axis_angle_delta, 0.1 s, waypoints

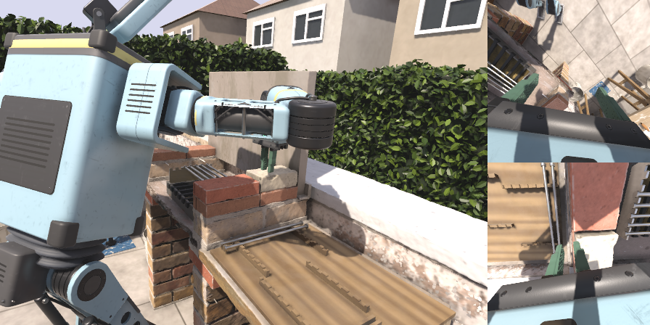R 340 -409 244, 2 4 -100, 39 92 4, 19. L 342 308 400, 0 0 -100, 0 100 0, 110. Base. Camera -538 -707 506, 89 39 -26, 41 -91 5

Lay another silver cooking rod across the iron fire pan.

right position: -2.5 -3.6 -2.5; rotation: 0.07 0.01 -1.00 10.5
left position: 0.0 0.0 0.0; rotation: 0.59 -0.78 -0.19 0.1
base: 0.0 0.0 0.0
